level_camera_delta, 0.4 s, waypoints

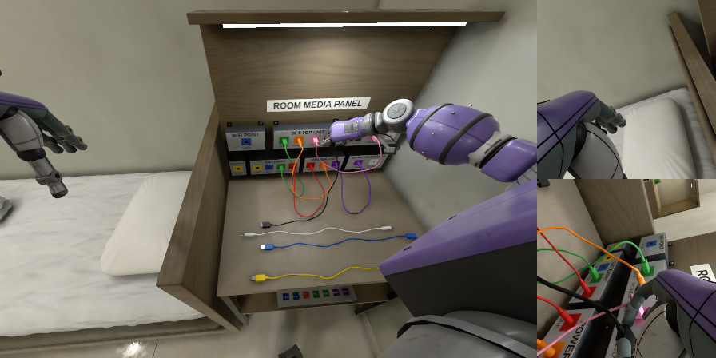R 229 377 549, -5 78 62, -100 -5 -1, 7, tips 20 31 107, 22 61 109, 6 45 62, -10 44 55. L -320 188 216, 0 100 0, 45 0 -89, 96, tips 15 12 123, 21 -106 124, 4 -106 125, -13 -107 122. Base. Head -27 46. Camera 1375, 0 72 70, 100 0 0

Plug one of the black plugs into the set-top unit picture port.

R500500502500500500493t501514492i499485490m500500500r500500500 L500499501500500500500 B500500500
